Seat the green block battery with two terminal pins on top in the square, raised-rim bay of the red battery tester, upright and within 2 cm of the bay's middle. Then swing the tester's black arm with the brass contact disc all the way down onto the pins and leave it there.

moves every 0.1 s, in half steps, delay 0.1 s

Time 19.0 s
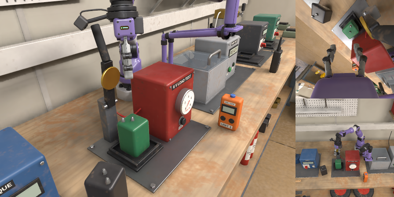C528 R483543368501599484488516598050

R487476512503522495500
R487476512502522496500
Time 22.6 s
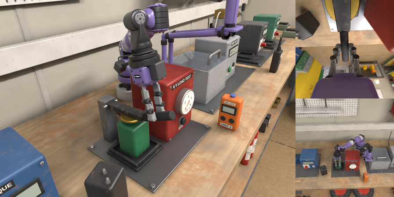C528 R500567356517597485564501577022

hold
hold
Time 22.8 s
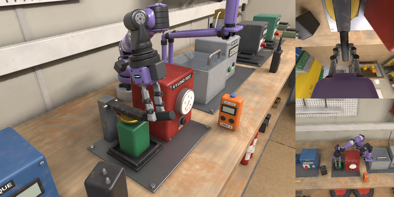C528 R500567356517597485564501577022

R500514500501500501522
hold
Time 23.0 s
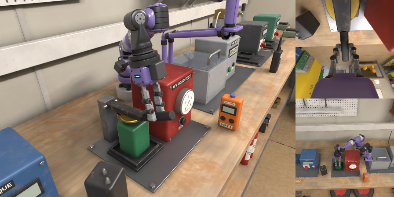C528 R500567356517597484564501577022

hold
hold
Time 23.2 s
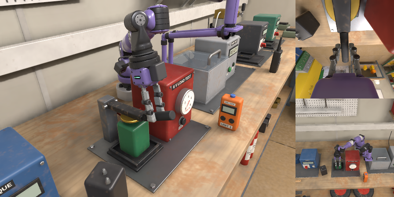C528 R500568356517597485564501577030

hold
hold
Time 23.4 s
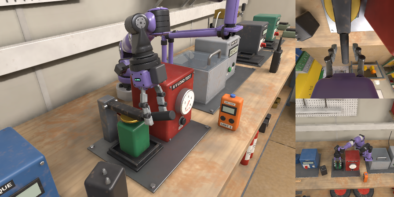C528 R500569356516598485564501577044

R500494500500500500538
R499476501
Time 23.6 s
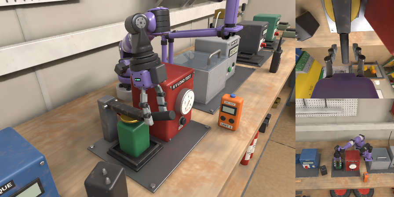C528 R500568356516598485564501577053

R497454503499500499500
R494442502
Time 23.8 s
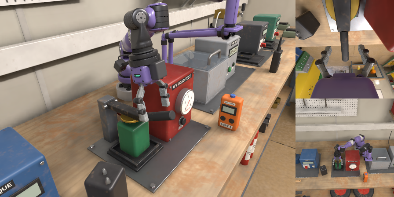C528 R500565356516598485564501577079

R493440504
R496444504497500500500
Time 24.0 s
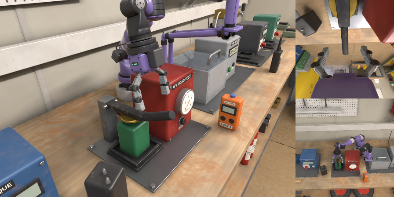C528 R499558356517597485564501577082

R497450503
R499462501499500499500
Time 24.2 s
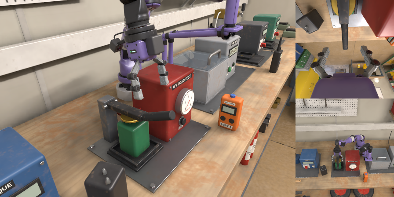C528 R499552357517597484564502577082

R499472501
R499484501
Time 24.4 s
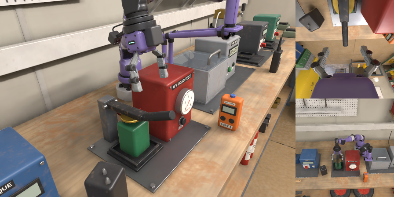C528 R498548357517597484564502577082

hold
hold
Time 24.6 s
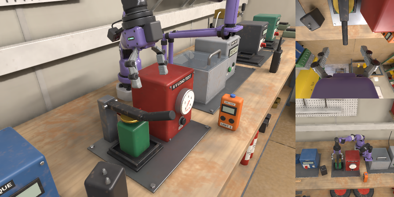C528 R498547357517597484564502577082

hold
hold
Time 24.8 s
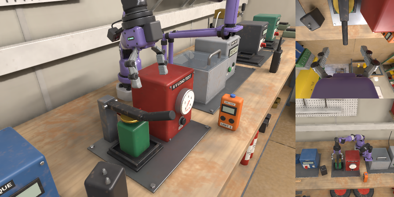C528 R498547357517597483564502577082

hold
hold
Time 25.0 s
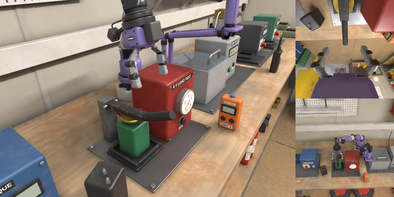C528 R498547357517597483564502577082

hold
hold
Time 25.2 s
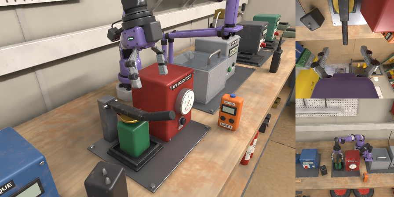C528 R498547357517597483564502577082

hold
hold
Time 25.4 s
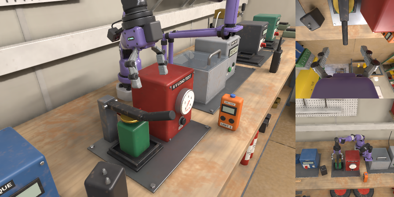C528 R498547357517597483564502577082

done
